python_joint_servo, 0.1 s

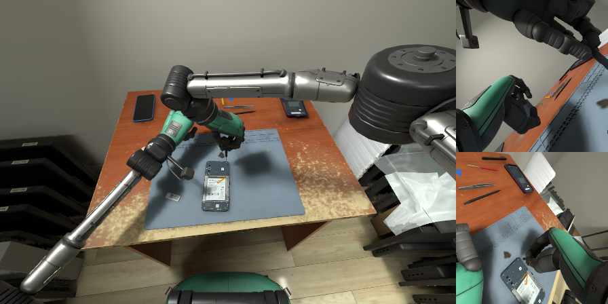R joints 96 4 -100 81 74 -109 144, 481 7 846, -10 4 -99, 33 -94 -8, 0, tips 13 38 125, 21 48 122, 4 54 122, -9 33 67, -19 34 62. L joints 15 30 -27 103 -3 -7 23, 590 99 824, 73 -26 -63, -52 38 -76, 10, tips 17 -29 107, 18 -65 108, 6 -43 74, -10 -40 66, -21 -40 60. Torso joints 216. Base. Head 0 44. Camera 148 0 1257, 60 0 -80, 0 -100 0
right.servo_j([1.672, 0.078, -1.745, 1.405, 1.288, -1.902, 2.518])
right.gripper.move(0.000)
right.move_thumb(0.013, 0.038, 0.125)
right.move_index(0.021, 0.048, 0.122)
right.move_middle(0.004, 0.054, 0.122)
right.move_ring(-0.009, 0.033, 0.067)
right.move_little(-0.019, 0.034, 0.062)
left.servo_j([0.259, 0.518, -0.473, 1.797, -0.045, -0.129, 0.406])
left.gripper.move(0.010)
left.move_thumb(0.017, -0.029, 0.107)
left.move_index(0.018, -0.065, 0.108)
left.move_middle(0.006, -0.043, 0.074)
left.move_ring(-0.010, -0.040, 0.066)
left.move_little(-0.021, -0.040, 0.060)
torso.move(0.216)
base.move(0.000, 0.000, 0.000)
head.move(0.003, 0.766)

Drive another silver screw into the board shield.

right.servo_j([1.673, 0.080, -1.741, 1.404, 1.292, -1.905, 2.504])
right.move_thumb(0.011, 0.046, 0.122)
right.move_index(0.020, 0.047, 0.122)
right.move_middle(0.005, 0.049, 0.120)
right.move_little(-0.018, 0.034, 0.063)
left.move_thumb(0.017, -0.028, 0.107)
left.move_ring(-0.010, -0.040, 0.065)
head.move(0.004, 0.766)
